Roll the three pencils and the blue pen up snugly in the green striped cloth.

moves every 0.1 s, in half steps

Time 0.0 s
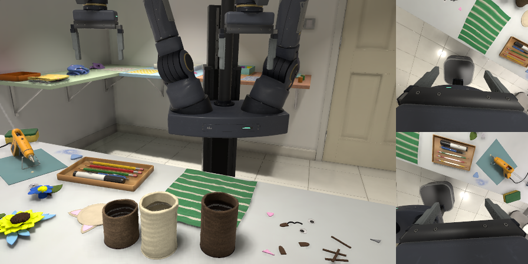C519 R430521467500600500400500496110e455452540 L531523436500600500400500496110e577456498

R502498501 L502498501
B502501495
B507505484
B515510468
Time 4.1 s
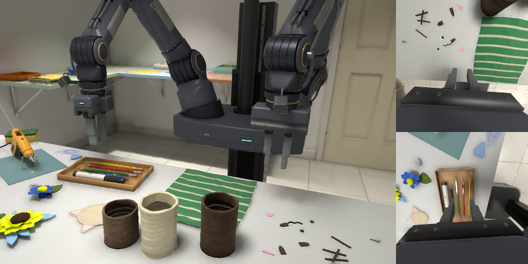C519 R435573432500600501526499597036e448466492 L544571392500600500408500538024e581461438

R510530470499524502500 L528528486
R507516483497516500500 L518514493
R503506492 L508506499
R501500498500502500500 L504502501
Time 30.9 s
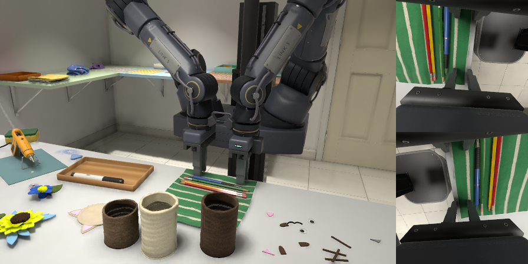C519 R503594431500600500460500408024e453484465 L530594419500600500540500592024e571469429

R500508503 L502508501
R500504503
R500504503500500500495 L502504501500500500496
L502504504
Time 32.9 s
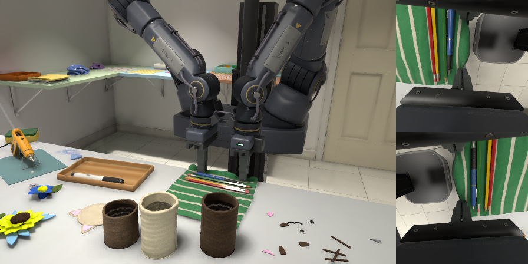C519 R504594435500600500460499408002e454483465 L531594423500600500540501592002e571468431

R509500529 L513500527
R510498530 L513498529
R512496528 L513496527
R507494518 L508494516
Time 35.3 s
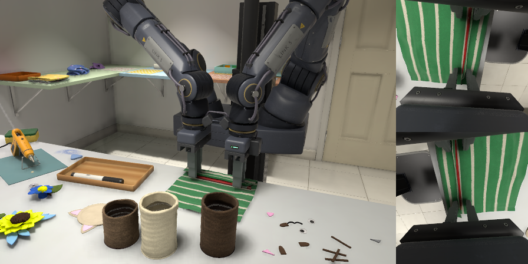C519 R499591424500600500460500408020e451486465 L527591411499600500540500592020e573470427

hold
hold
hold
hold
R498498499499500502504 L500498500500500500504
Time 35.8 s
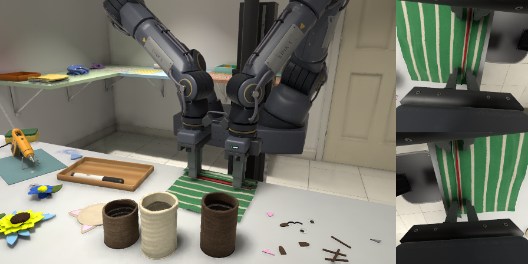C519 R499591424500600500460500408020e451486464 L527591411499600500540500592020e573470427

R496498495 L496498495
R491498481500500500500 L493500482
R487500471 L487500471
R482496460 L481496459
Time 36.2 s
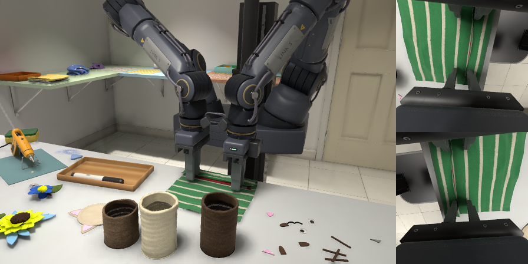C519 R498591420500600500460500408024e451487464 L525591407499600500540500592024e572472425

R478490452 L480490453
R478484449 L478484449
R478482452e494520491 L478482452
R476482448 L477482451
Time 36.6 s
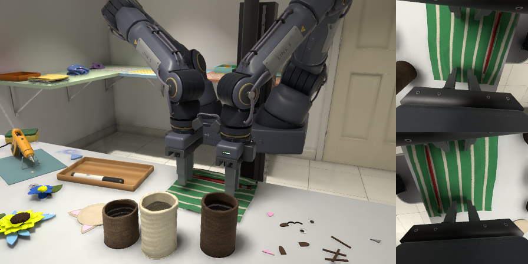C519 R493588409500600500460500408024e450490462 L520588396500600500540500592024e572476422

R478488449 L477486451
R479492450 L478492449
R480496456 L482498454
R483498465 L485498467
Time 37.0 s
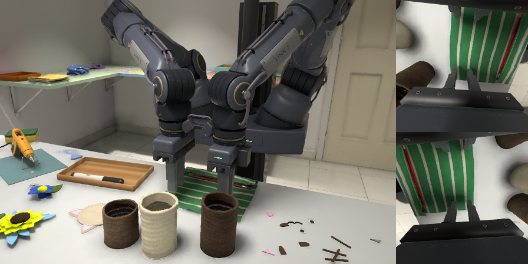C519 R488587398500600500460500408024e451495459 L516587386500600500540500592024e569481419

R489500477 L488498479
R495500489 L494498491
hold
hold
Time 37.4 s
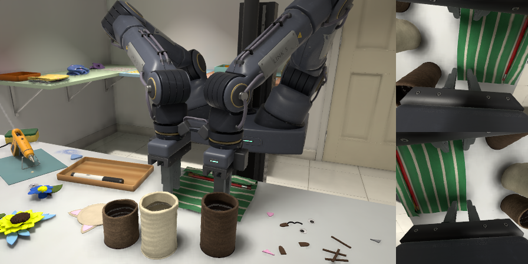C519 R486587394500600500460500408024e451496457 L514587382500600500540500592024e568482418

hold
hold
R500502500500500500505 L500504500500500500505
R500510500 L500512500
R500520500 L500522500
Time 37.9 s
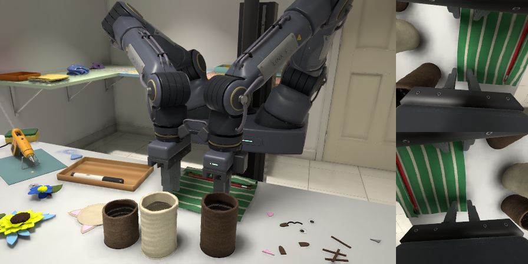C519 R486588394500600500460500408026e451497457 L514588382500600500540500592025e568483417

R500526500 L500526500
R500524500 L502526501498500499500
R500520503 L502520501
R500514503 L502512501
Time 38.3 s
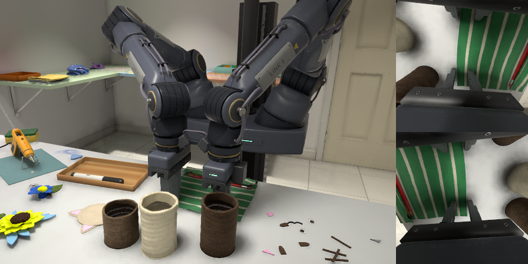C519 R486594394500600500460500408029e452500455 L514594382500600500540500592029e566486416

R500508503 L502506501
hold
R500502503500500500496 L502504501500500500495
L502504504
R501502506499500502491 L504504505500500500490
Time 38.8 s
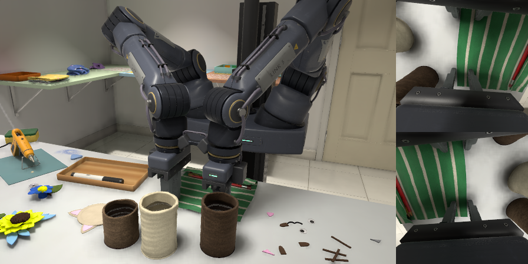C519 R486594394500600500460500408029e452500455 L514594382500600500540500592029e566486415

R504502508 L504504508
R504502508500500500491 L504504508500500500490
R502504507 L504504508
R502502507500500500496 L502504507500500500496
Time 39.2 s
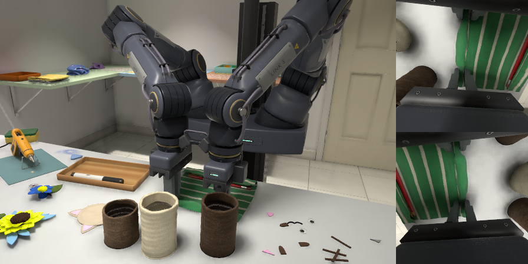C519 R487594395500600500460500408014e452499456 L514594383500600500540500592014e566486416

R503502510 L504504508
R503502510500500500497 L504504508500500500497
R503502510 L506504509
R502502507 L504504508
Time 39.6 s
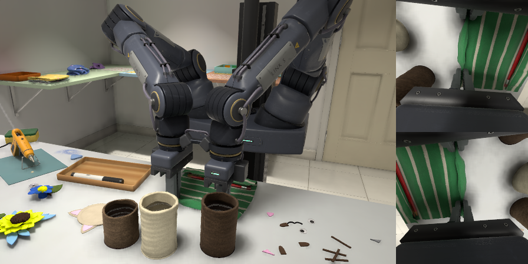C519 R487594397500600500460500408006e451499456 L515594384500600500540500592006e566485416

R502502507 L504504508
R503502510 L504504508
L504504508500500500490
hold
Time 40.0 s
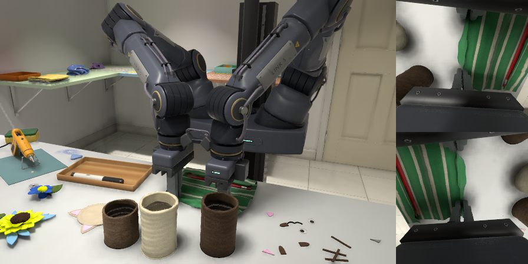C519 R488594398500600500460500408006e451498456 L515594385500600500540500592002e567484417

hold
hold
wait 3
R498500499 L500504500
R496498495 L500500497
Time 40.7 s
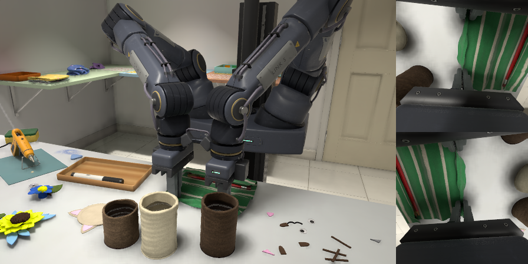C519 R488594397500600500460500408007e451498456 L515594385500600500540500592002e567484416

R495492489e498508496 L497494490
R493484485e498508496 L493486485
R493482490 L494484488
R498484496 L499484494
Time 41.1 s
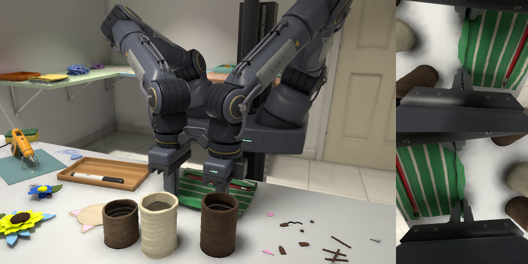C519 R486592395500600500460500408007e451499456 L514592383500600500540500592002e566485416

R502476504 L502474504
R506464512 L506464512
R511452523 L511454523
R514444532 L513444529
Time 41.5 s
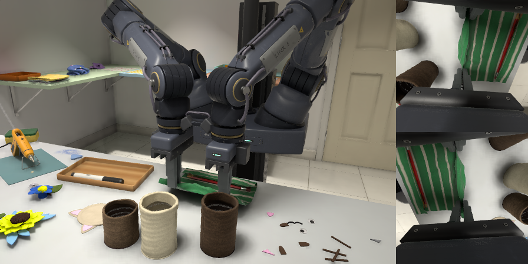C519 R488583398500600500460500408006e451494459 L515583386500600500540500592002e569480419

R516444539 L516444539
R518448546 L518448546
R522456551 L522454551
R524462555 L524460555
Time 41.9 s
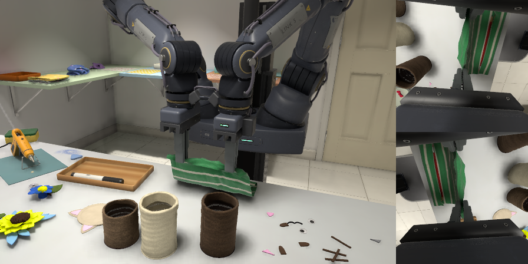C519 R492573406500600500460500408006e451484466 L519573394500600500540500592002e575470427

R525466558e496470532 L526468559
R525474561e496474529 L528476560
R527482565e499472529 L528482563
R530490567e503472527 L529488566
